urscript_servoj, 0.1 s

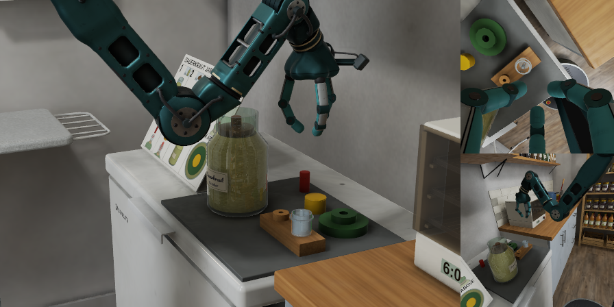R joints 0 30 113 20 -105 158, 534 35 277, 3 -4 -100, -83 -55 0, 29, tips 0 -23 153, 20 11 152, -20 11 152. Torso joints 814. Base. Camera 81 -1256 663, 21 93 -31, 97 -22 -1
servoj([-0.0084, 0.5251, 1.9647, 0.3418, -1.8397, 2.7531])
rq_move(204)
set_thumb([0.000, -0.023, 0.153])
set_index([0.020, 0.011, 0.152])
set_middle([-0.020, 0.011, 0.152])
set_torso([0.814])
set_base([0.000, 0.000, 0.0000])

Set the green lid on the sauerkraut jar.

servoj([-0.0057, 0.5249, 1.9647, 0.3446, -1.8395, 2.7527])
set_index([0.019, 0.011, 0.153])
set_middle([-0.019, 0.011, 0.152])
set_base([0.000, 0.000, 0.0462])
